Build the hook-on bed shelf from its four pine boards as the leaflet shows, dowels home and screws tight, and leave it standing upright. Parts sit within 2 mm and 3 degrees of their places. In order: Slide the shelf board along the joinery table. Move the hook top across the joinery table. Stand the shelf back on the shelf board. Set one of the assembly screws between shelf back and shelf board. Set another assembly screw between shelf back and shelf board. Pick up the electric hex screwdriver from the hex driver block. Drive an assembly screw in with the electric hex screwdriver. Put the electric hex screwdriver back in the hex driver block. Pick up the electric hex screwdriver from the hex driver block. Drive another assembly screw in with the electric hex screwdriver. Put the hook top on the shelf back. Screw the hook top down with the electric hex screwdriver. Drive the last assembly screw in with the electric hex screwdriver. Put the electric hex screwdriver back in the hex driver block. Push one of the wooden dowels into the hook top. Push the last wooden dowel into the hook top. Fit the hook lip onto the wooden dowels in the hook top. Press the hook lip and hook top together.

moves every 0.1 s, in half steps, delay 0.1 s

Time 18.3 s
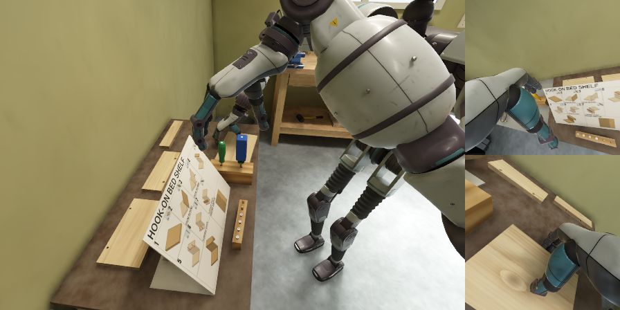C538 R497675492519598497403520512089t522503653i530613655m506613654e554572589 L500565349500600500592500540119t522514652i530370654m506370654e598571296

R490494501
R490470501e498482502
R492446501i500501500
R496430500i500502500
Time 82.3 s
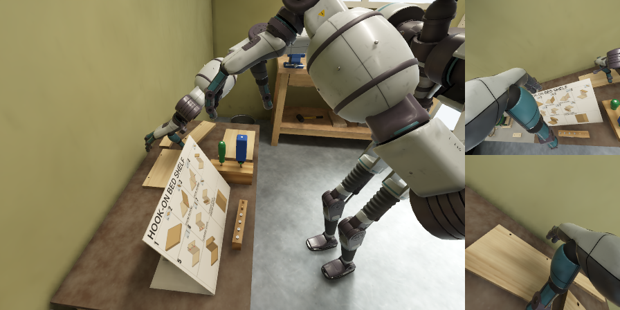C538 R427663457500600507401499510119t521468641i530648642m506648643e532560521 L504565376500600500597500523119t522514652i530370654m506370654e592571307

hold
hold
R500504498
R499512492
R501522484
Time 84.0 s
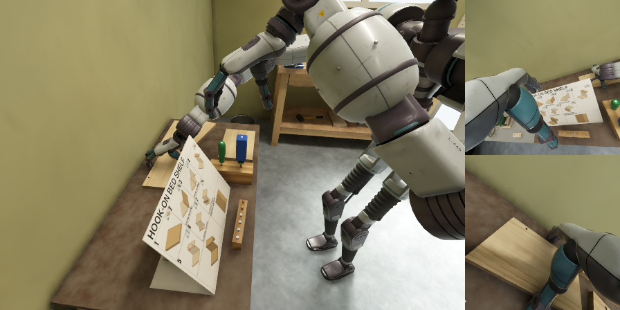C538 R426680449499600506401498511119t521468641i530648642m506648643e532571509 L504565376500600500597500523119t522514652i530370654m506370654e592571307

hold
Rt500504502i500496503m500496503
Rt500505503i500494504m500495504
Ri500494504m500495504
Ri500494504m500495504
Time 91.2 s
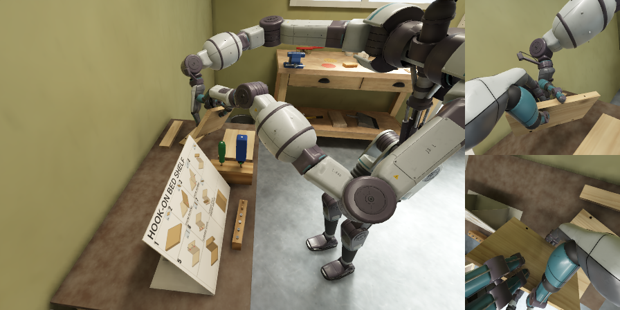C538 R480630475578546458445583491119t521481649i529637650m506636653e547557561 L484615464478589541577542451027t522465653i530418654m506416654e584615345

hold
L500502502
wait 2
Lt500497500i500502500m500501500
Rt499513503 Lt500494500i500505500m500504500
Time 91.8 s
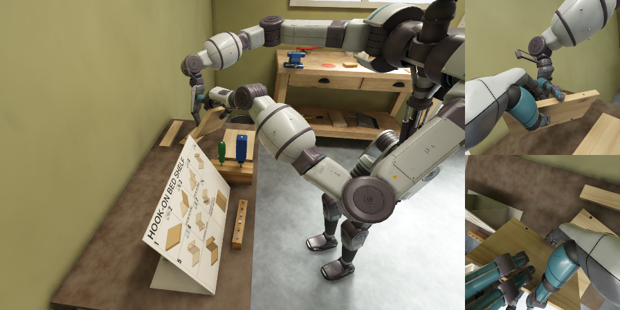C538 R481630475578546458445583491119t521481649i529637650m506636653e547557561 L484616465478588541577542451034t521469653i530415655m506415654e584616346

Lt500494500i500505500
Lt500495500i500506500m500504500
Lt500496500i500506500m500504500
Lt500496500i500506500m500504500
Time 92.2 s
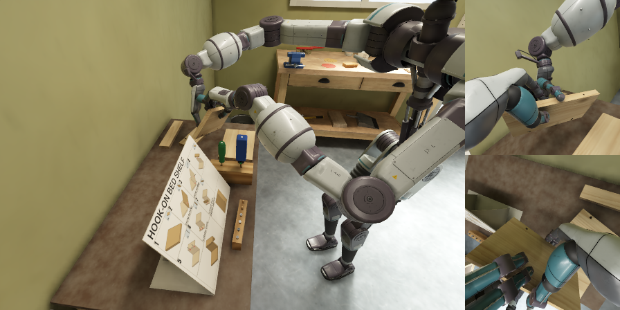C538 R481630475578546458446583491119t521481649i529637650m506636653e547557561 L484616465478588541577542451022t522463653i530421655m506420654e584616346

Lt500496500i500506500m500504500
Lt500501500i500506500m500505500
Li500501499
Li500500499m500505500
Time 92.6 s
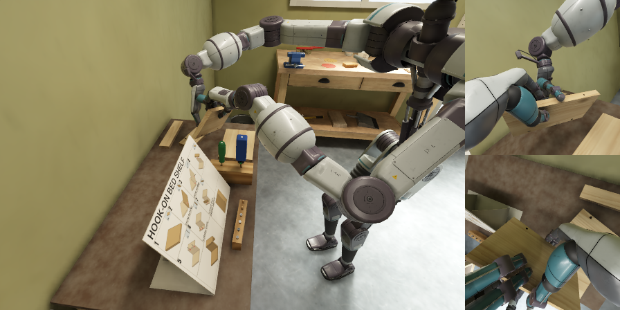C538 R480630475578546458446583491119t521481649i529637650m506636653e547557561 L484616465478588541577542451016t521462654i530426655m506425654e584616346

Lm500505500
Lt501491498i500506499m500502499
Lt502473491i500517494m500506496
Lt505458482i499526489m501511494
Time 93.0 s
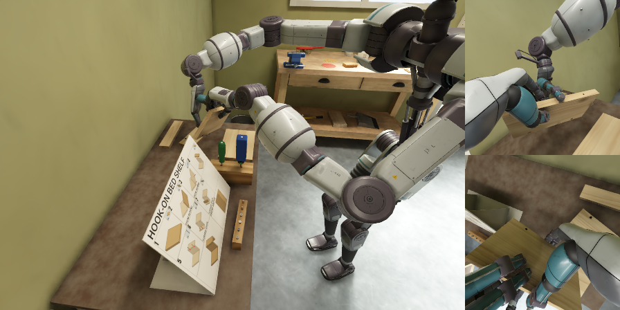C538 R481630475578546458446583491119t521481649i529637650m505636653e547557561 L484616465478588541577542451013t522461653i530428654m506427654e584616346

Lt506454478i499529486m501514493
Rt498513502m501487502 Lm501515493
Li503529486
hold
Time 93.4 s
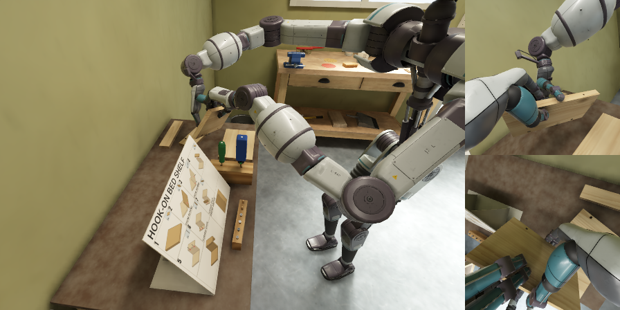C538 R481630475578546458446583490119t522481648i530638649m506637652e547557561 L483616465478588541577542451011t521459653i528428654m507427654e585616346

hold
Rt499506501i500493502m500493501
Rt500499500i500499500m500499500
Ri500501500m500501500
Rt500499500
Rt500499499i500500499m500500499
Ri500500499m500500499
Rt503495496i500504496m500504496
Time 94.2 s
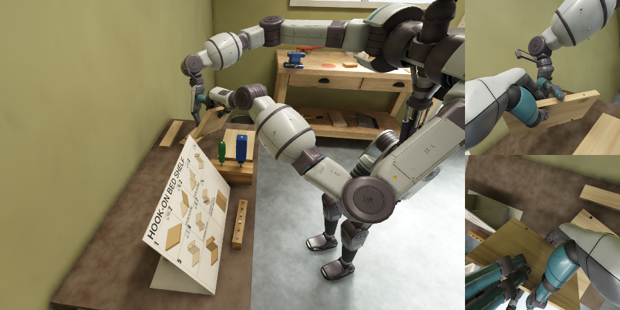C538 R480630475578546458446583490119t522479648i530639648m506638652e547557561 L484616465478588541577542451011t521459653i528428654m507427654e585616346

Rt502491494i500508493m500510491
Rt499488494i500509493m500512489
Rt496492496m500508493
Rt498496498m500503498
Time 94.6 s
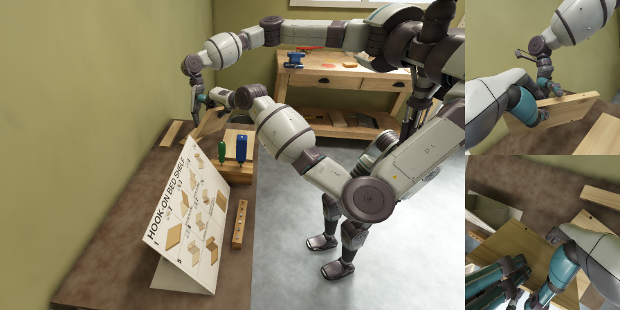C538 R480630475578546458445583490119t523471643i530646642m506647644e547557561 L484616465478589541577542451011t521459653i528428654m507427654e584616346

hold
Rm500499501 Lt506457479
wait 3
R496498502
R491494507
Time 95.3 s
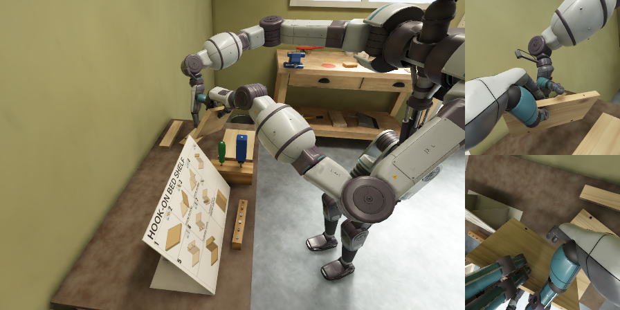C538 R480630475578546458445583491119t521466640i530649640m506649642e547557561 L483616465478589541577542451011t521459653i528428654m507427654e584616346

R477486512
R460476522
R448468527
R444466529
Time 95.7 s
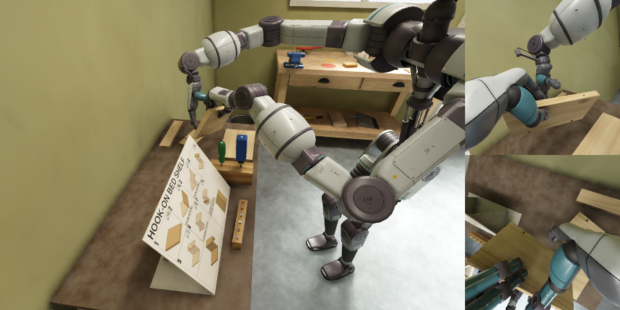C538 R474626479578546458445583490119t521466640i530649640m506649642e545556557 L484616465478589541577542451011t521459653i528428654m507427654e584616346

R454472524
R469480515
R485490509e490492483
R494496503
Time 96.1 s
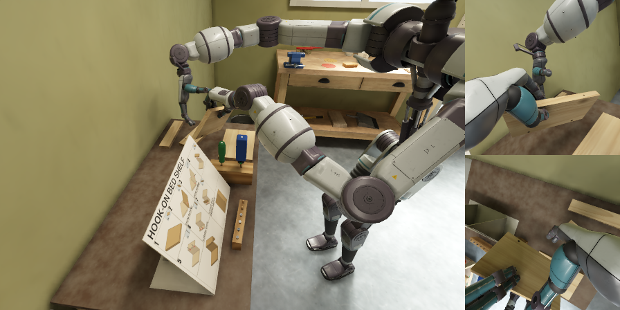C538 R465621483578546458446583490119t521466640i530649640m506649642e542555551 L483616465478589541577542451011t521459653i528428654m507427654e584616346

hold
hold
hold
R507500509500498502500t500504502i500497503m500496503 L510498503502498498500
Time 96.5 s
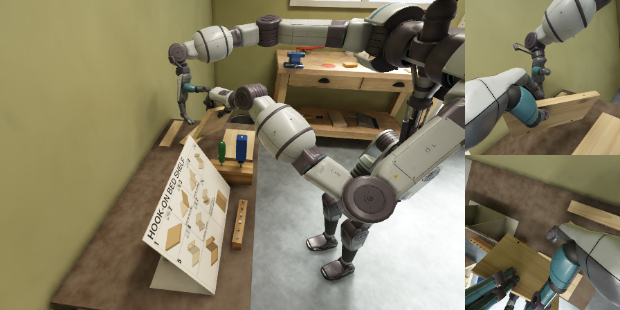C538 R465621483578546458446583490119t521466640i530649640m506649642e542554551 L484617465478589541577541451011t521459653i528428654m507427654e585616346

R516502519503496506500t500507504i500493505m500493505 L525504506503496494500
R529506536503496514500t500510506i500490507m500490507 L547512514507492487500t505457480i500530485m500516492e518526500
R541508551506494522500t500509506i500489508m500489508 L568516522508488481500e525536506
R554512569506490528500i500489507m500489507 L587526528510484477500e535550515
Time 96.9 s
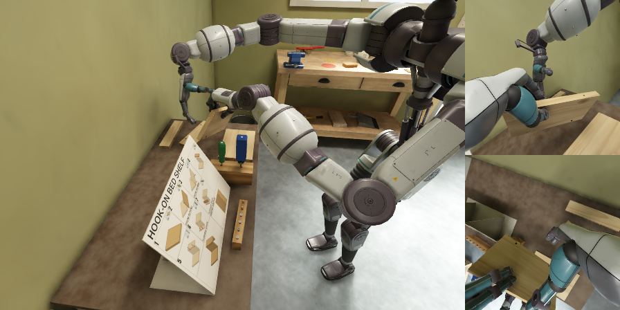C538 R469623488576552461440580491119t521474645i530641646m506641648e548553562 L490618467482588543582538456011t521459653i530428654m506427654e588621347

R563512579507488532500i500488506m500489505 L595526534512482473500e540556521
R568516582509488531500t500503501i500488505m500489503 L601530533513480471500t506457480i497528486e542558524
R565518581509490531500t500505502i500489502m500489501 L601530533513480471500
R565516581509488531500t500508504i500491501m500494500 L599530531511482471500
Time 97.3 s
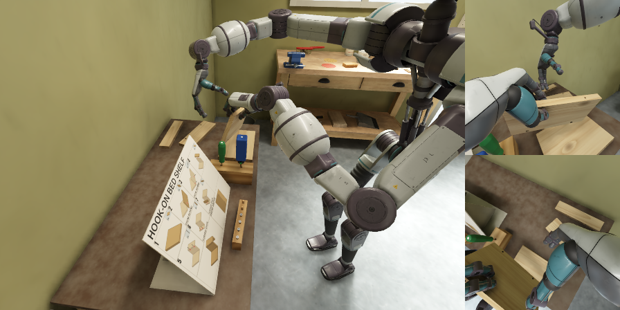C538 R480626503566568470426567490119t521479648i530629653m506629654e561551579 L508624473492587548591526469011t521459653i532428654m506427654e595630350

R565518581509488531500t500510504m500495500 L597532530511482471500
R567518580509488531500t500511503i500497500m500495500e609496579 L585540529510484473500
R568520582509488531500t500510502 L568548524508486477500
R567516580509488531500t500507500 L537552515505492486500
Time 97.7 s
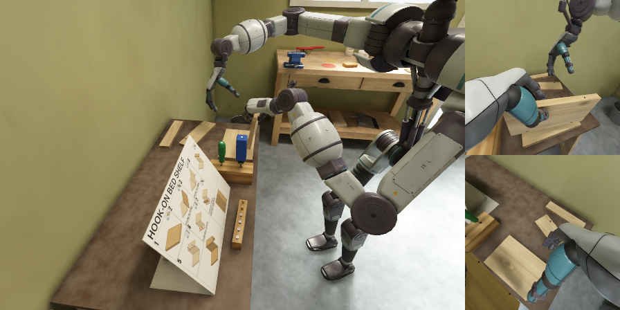C538 R493631521550584480413548487110t521490653i529620654m506621654e583550597 L528631479502583555598509483011t521459653i531428654m506427654e606642357

R567520580509488529500t500502500i500498500 L513556507
R567520580509488529500t500508501i500494501m500497500 L498550502e520512496
R567522580509488531500t500501500i500499500m500500501 L496544500e516508495
R567522580509488531500t500501500i500502500m500501500 L496530500502498500500t507457480i498529486e512506497
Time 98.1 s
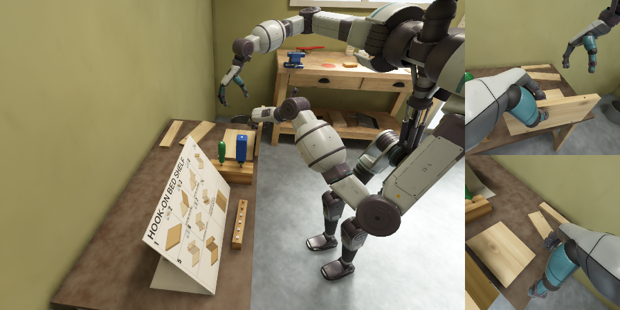C538 R506635538530595490406528481100t521497653i529617655m506618654e609552610 L533642482505582557599503487011t521459653i531428654m506427654e613648358

R567520580509488531500 L496514500502498500500e508504499
R563520573506490528500 L498506500
R551516560506492522500e601500511
R534512541503494516500e569502504
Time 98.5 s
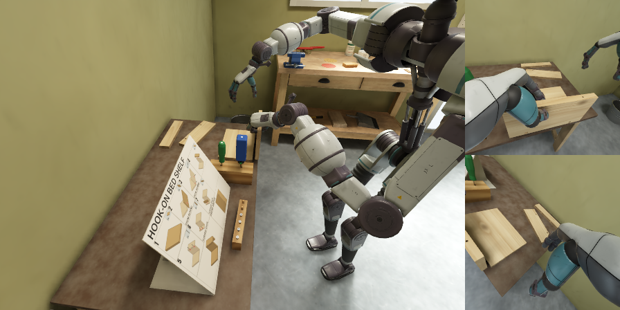C538 R519640555508600498404507474100t521498653i529618655m506619654e636552616 L532647482505582557599503488011t520459653i528428654m506428654e615649358

R520508524503496510500e544502502 Lt508457480i500530485m501515493
R509504511
hold
R500502500
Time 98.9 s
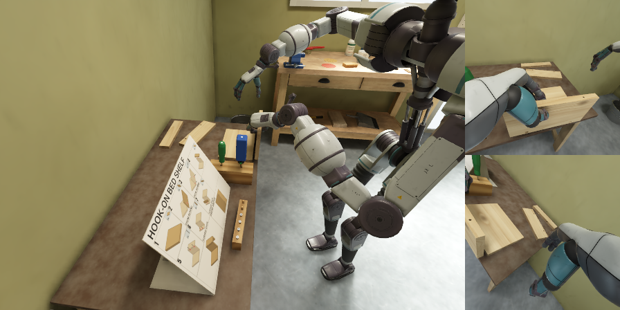C538 R524641562500600500404500471100t521498653i529618655m506619654e647552617 L532647482505582557599503488011t521459653i531428654m505427654e615648358

hold
hold
hold
L502496498
hold
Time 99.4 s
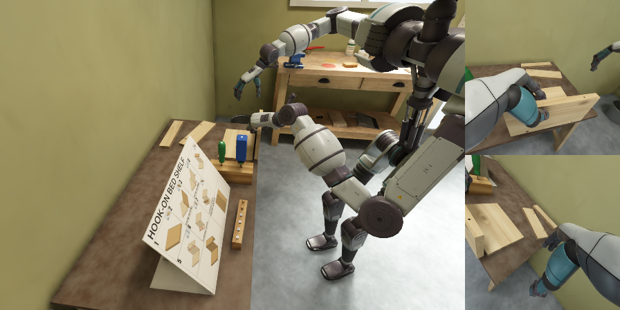C538 R524641562500600500404500471100t521498653i529618655m506619654e647552617 L532647482505582557599503488011t521459653i532428654m506427654e615648358

hold
L500498500
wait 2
L498500500
L496502498502500498500
L494508499504500498500
L492512499506498497500
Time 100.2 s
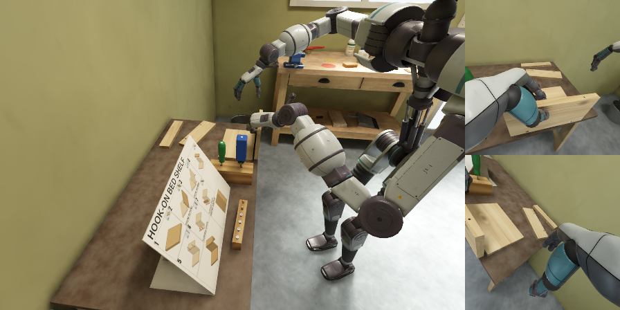C538 R524641562500600500404500471100t521498653i529618655m506619654e647552617 L532647482505581558599502488011t521459653i532428654m506427654e615648358

L494514499506498497500
L496512498
L496510500504500498500
L498506500
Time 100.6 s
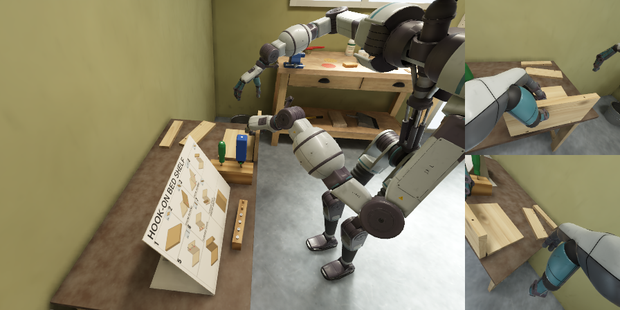C538 R524641562500600500404500471100t521498653i529618655m506619654e647552617 L531650482506580560599501489011t521459653i532428654m506427654e617649358

hold
hold
hold
L498498500
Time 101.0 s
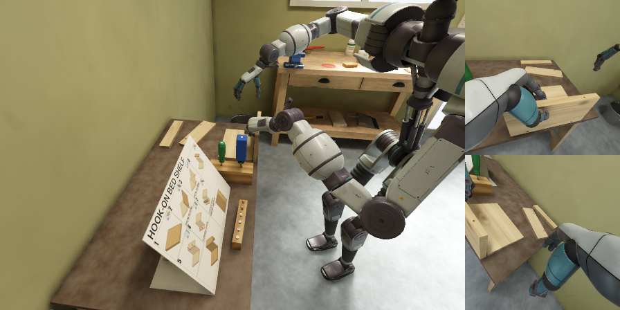C538 R524641562500600500404500471100t521498653i529618655m506619654e647552617 L530651482507579561599500489011t521459653i532428654m506427654e617650358

L496500500
L494504501
L496506500502498502500
L498504500
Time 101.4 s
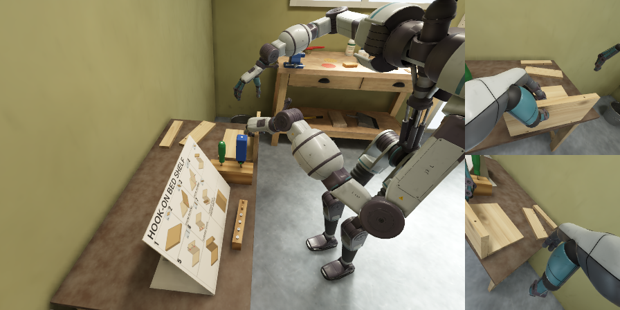C538 R524641562500600500404500471100t521498653i529618655m506619654e647552617 L530652482507579561599500489011t521459653i532428654m506427654e617650358

L500502498
L498500498500500500500
Lt508457480i497531485m501516492
L500500500
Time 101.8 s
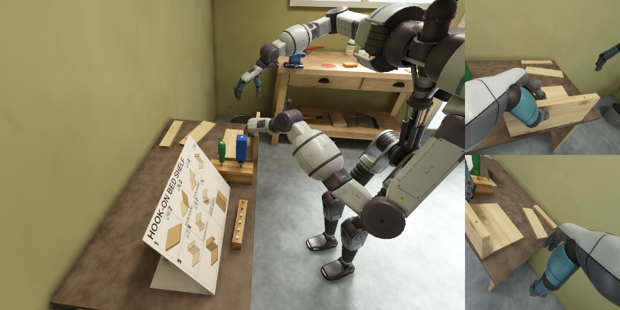C538 R524641562500600500404500471100t521498653i529618655m506619654e647552617 L529653482506579561599501489011t522459653i531428654m506427654e617650359

hold
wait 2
L500504498
hold
hold
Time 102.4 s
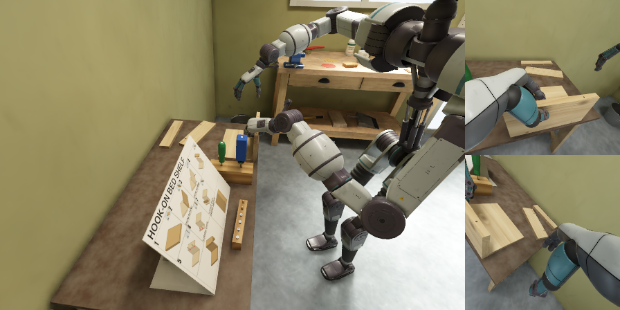C538 R524641562500600500404500471100t521498653i529618655m506619654e647552617 L529652482506579561599501489011t521459653i530428654m505428654e618650359

Lt506467487i499524489m501512494
Lt502488497i500508497m500504498
Lt500501500i501500500m500499500
Li501499500
Li500499500m500499500
Lt500500499i500499500m500499500
Lt500502500i500497500m500497500
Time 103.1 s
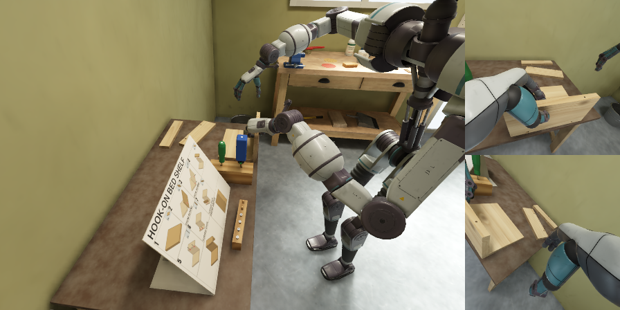C538 R524641562500600500404500471100t521498653i529618655m506619654e647552617 L529653482506579561599501489016t522462653i530426655m505426654e618650358

Lt500505500i500492500m500493500
Lt500509500i500489500m500490500
Lt500509500i500489500m500489500
Lt500509500i500489500m501489500
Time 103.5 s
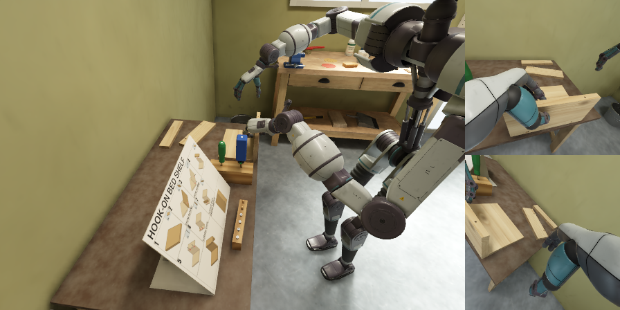C538 R524641562500600500404500471100t521498653i529618655m506619654e647552617 L529653482506579561599501489027t521467653i530419655m505419654e618650359

Lt500509500i500490500m501489500
Lt500511500i500489500m500489500
Lt500511500i500489500m500489500
Lt500509500i500491500m500491500
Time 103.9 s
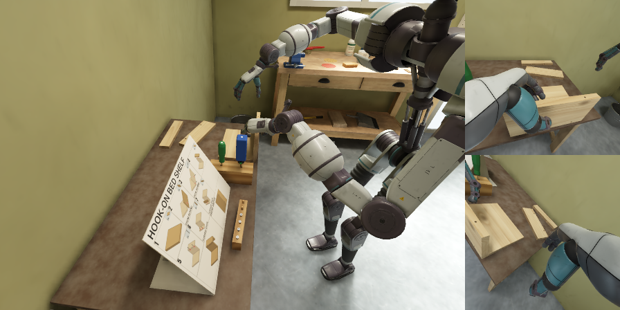C538 R524641562500600500404500471100t521498653i529618655m506619654e647552617 L529653482506579561599501489056t521480653i530404655m506403654e618650359

hold
hold
hold
hold
hold
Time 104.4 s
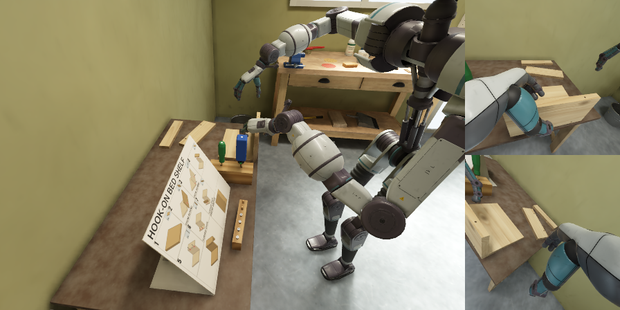C538 R524641562500600500404500471100t521498653i529618655m506619654e647552617 L529653482506579561599501489070t521487653i530397655m506396654e618650359

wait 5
L500496500
L500488500
L500474500
L500460500
L500448500
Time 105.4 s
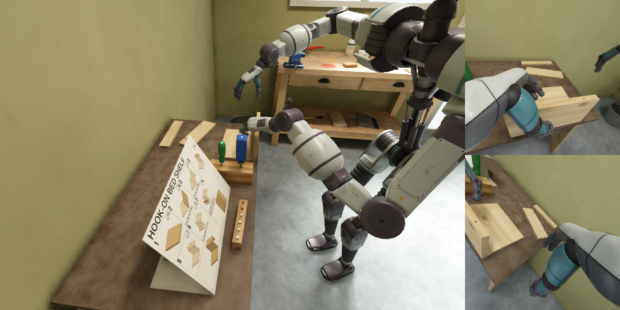C538 R524641562500600500404500471100t521498653i529618655m506619654e647552617 L529649482506579561599501489070t521487653i530397655m506396654e616649359

L498442500e468482499
L498448500
L500454500
L500468500
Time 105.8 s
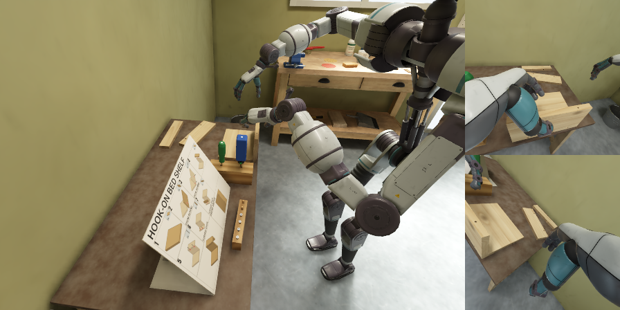C538 R524641562500600500404500471100t521498653i529618655m506619654e647552617 L529638482506579561599501490070t521487653i530397655m506396654e610646359

L500480500
hold
hold
hold
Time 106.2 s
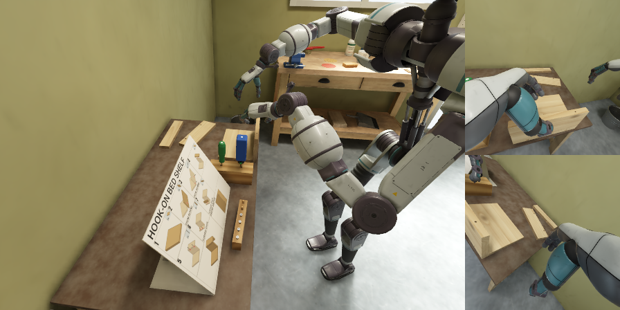C538 R524641562500600500404500471100t521498653i529618655m506619654e647552617 L529634482506579561599501490070t521487653i530397655m506396654e609645360

L500486500
L500470500
L500448500
L500436500
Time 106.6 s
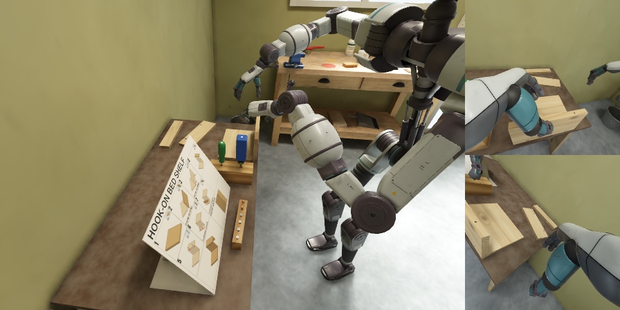C538 R524641562500600500404500471100t521498653i529618655m506619654e647552617 L529631482506579561599501489070t521487653i530397655m506396654e608645360

L500442500
L500462502e474482502
L500480500
hold
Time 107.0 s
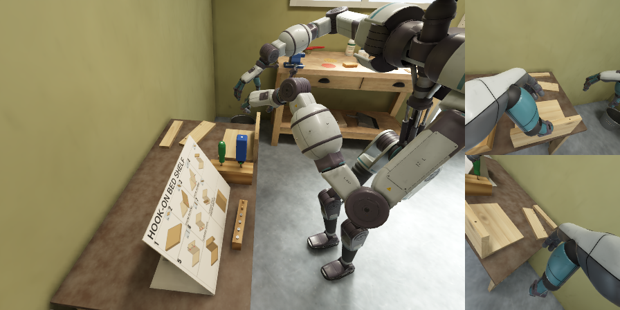C538 R524642562500600500404500471100t521498653i529618655m506619654e647552617 L529620482506579561599501490070t521487653i530397655m506396654e601640361

hold
hold
hold
B495504495
B485510485
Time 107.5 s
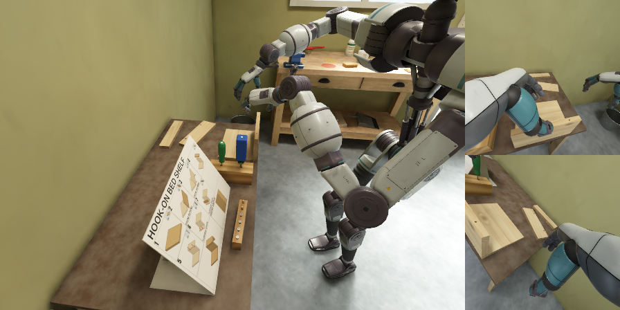C538 R524641562500600500404500471100t521498653i529618655m506619654e647552617 L529619482506579561599501489070t521487653i530397655m506396654e601640361

B474517474
B465524465
L514492499 B457530458
B451535452
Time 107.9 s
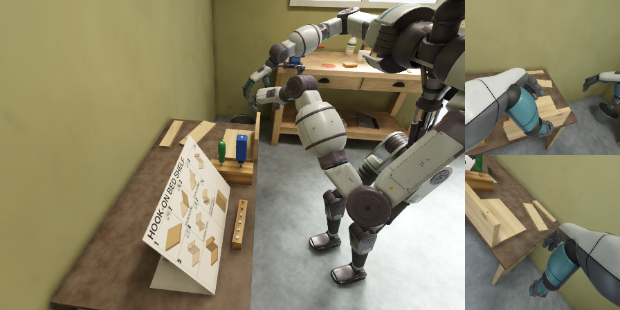C538 R547642568501600500402501479100t521498653i529618655m506619654e680552612 L545620488511579560598501481070t521487653i530397655m506396654e609640362

B448537449
B448537448
B450536449
B453534452
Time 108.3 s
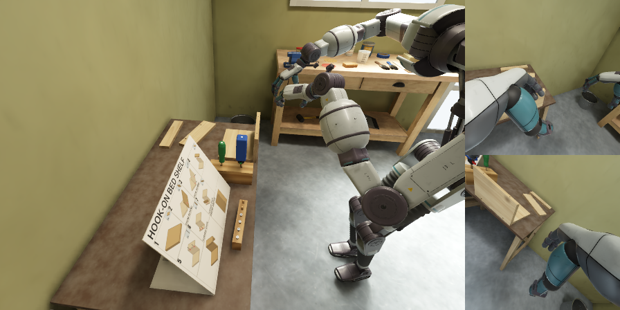C538 R586641574500600500400500492100t521498653i529618655m506619654e718552601 L574619495519579558595501468070t521487653i530397655m506396654e618640362

B459530458
B466524466
B475517475
B485509486
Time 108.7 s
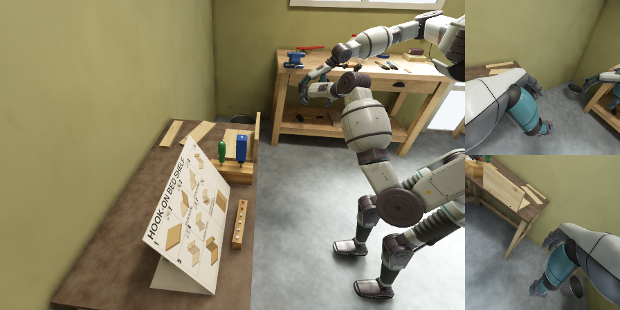C538 R626641574500600500400500506100t521498653i529618655m506619654e762552583 L604619497526579556590501456070t521487653i530397655m506396654e629640360

hold
hold
hold
hold
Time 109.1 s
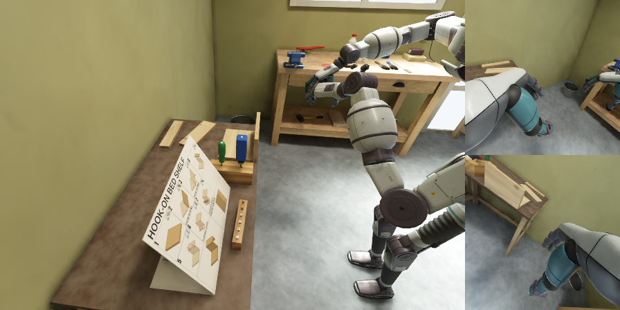C538 R630641574500600500400500507100t521498653i529618655m506619654e764552582 L606619498527579555589501455070t521487653i530397655m506396654e630640360

hold
hold
hold
hold
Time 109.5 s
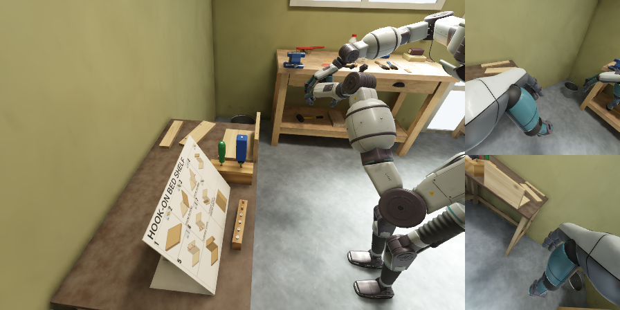C538 R630641574500600500400500507100t521498653i529618655m506619654e764552582 L606619498527579555589501455070t521487653i530397655m506396654e630640360

hold
hold
hold
R500498500 L502496500
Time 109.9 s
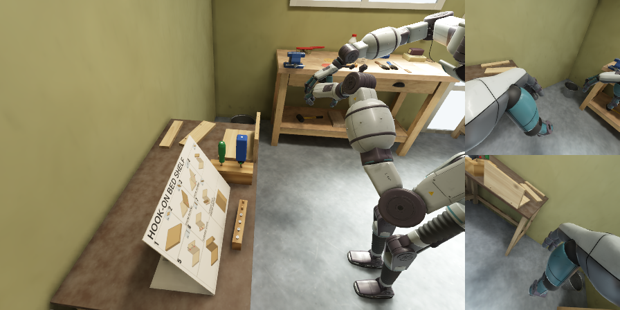C538 R630642574500600500400500507100t521498653i529618655m506619654e764552582 L606619498527579555589501455070t521487653i530397655m506396654e630640360

R500498500e504506498 Le494506505
R500498500e506512495 L498498500e491514509
Re506516495 Le487520513
Re507520493 Le481522516
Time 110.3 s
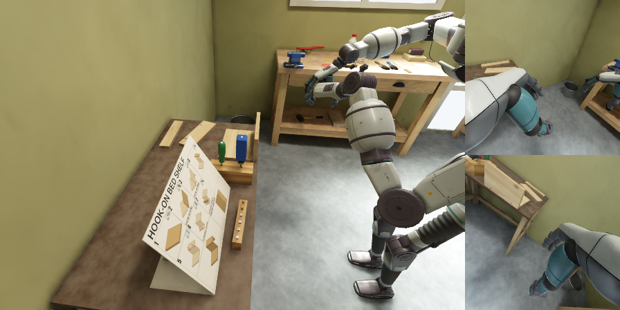C538 R630642574501600500400501507100t521498653i529618655m506619654e765553581 L606619498527579555589501455070t521487653i530397655m506396654e629642361

R500496500e509524493 Le480526518
Re509530493 Le476530522
Re509532491 Le474532526
Re509534491 Le472534529
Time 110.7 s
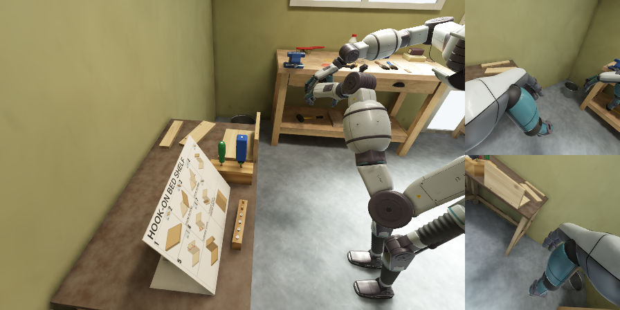C538 R630641574500600500400500507100t521498653i529618655m506619654e767560580 L606619498527579555589501455070t521487653i530397655m506396654e624649366

Re507536491 Le473534531
Re507538491 Le473532531
Re507538493 Le473530531
Re505538493 Le472528529
